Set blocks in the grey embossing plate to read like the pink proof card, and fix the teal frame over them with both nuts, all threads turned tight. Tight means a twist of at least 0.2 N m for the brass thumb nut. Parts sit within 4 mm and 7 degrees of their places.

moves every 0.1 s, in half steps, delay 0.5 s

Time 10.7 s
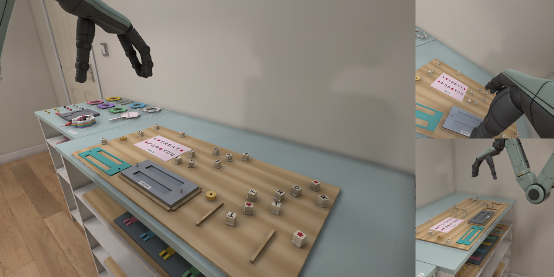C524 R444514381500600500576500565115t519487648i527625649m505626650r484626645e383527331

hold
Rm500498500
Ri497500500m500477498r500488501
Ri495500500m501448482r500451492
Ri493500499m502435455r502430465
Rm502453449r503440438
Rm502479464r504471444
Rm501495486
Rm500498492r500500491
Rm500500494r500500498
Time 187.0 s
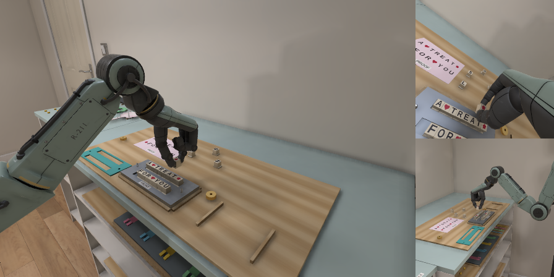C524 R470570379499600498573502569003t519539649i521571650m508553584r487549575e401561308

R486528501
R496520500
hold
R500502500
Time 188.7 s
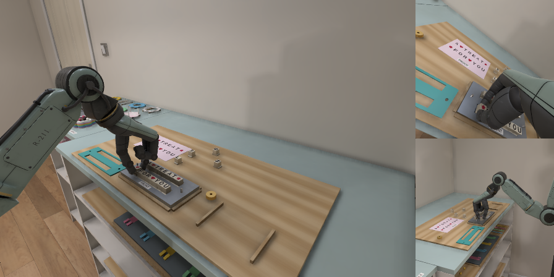C524 R449578382493600493572510569003t520540648i521572650m508553584r487550574e391563303

hold
hold
hold
Ri500498499
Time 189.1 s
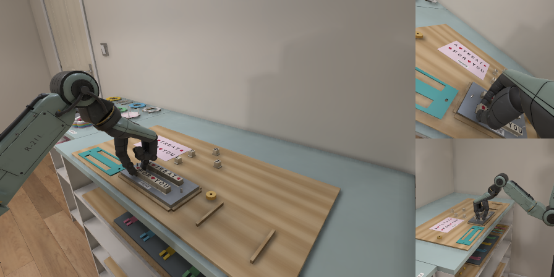C524 R449578382498600498572503570003t520539648i521571650m508552584r487550574e388563298

Rt500501500i500499500
Rt500499500i500501500
hold
Rt500499500i500502500
Rt500499500
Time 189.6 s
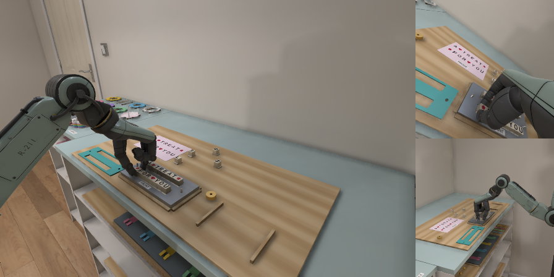C524 R449578382498600500572501570003t520539648i521571650m508552584r487550574e387563297

Rt500497500i499504500
Rt500496500i499506500
Rt500498500i499506500
hold
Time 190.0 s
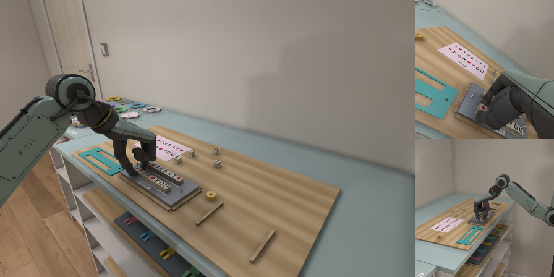C524 R449578382498600500572501570005t519538649i521572650m508553584r487550574e387563297

R500498500t500501500i499503500
R500492500
R500486502
R500480500i500500501
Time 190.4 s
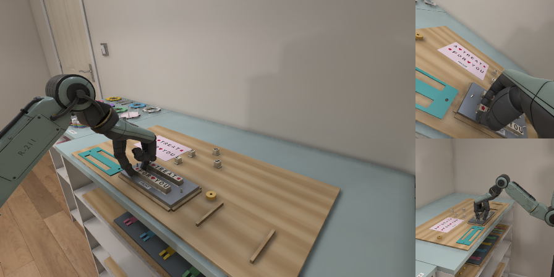C524 R449578382498600500572501570010t519535649i521575650m508553584r487550574e387563297

R500476500i500499500m500500502r500500502
R500478500m500500503r500499503
R500486500r500499504
R500494500m500500503r500499503
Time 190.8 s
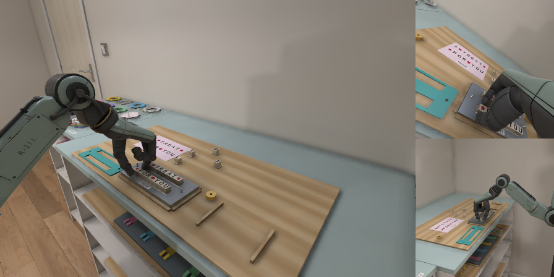C524 R449577382498600500572501570011t519535649i520578650m508553584r487550574e388563298

R500498500m500500503r500500502
hold
Rr500500501
hold
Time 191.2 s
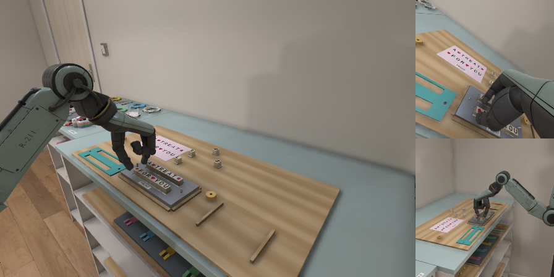C524 R449573382498600500572501570011t519535649i521578650m508552586r487549576e389563300

Rt500495501i499507501
Rt500480503i499522503
Rt500465502i499533501
Rt500461498i500535498
Rt500470496i500527496
hold
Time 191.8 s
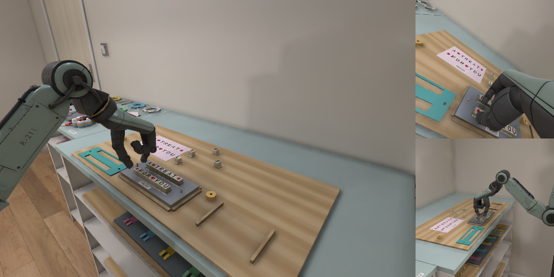C524 R449572382498600500572501570011t519535649i521578650m508552589r487548579e390563300

hold
hold
hold
hold
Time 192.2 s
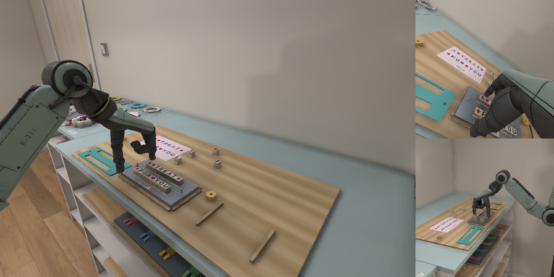C524 R449572382498600500572501570067t519498650i519616651m508552589r487548580e390563300

hold
hold
hold
hold
